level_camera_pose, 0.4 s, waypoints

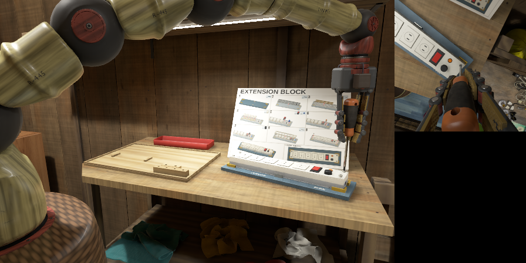R 405 172 705, 1 100 0, 100 -1 4, 27. Base. Camera 1130, 0 21 98, 100 2 0
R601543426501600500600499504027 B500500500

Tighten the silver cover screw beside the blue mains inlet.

R601543427501600499578499438000
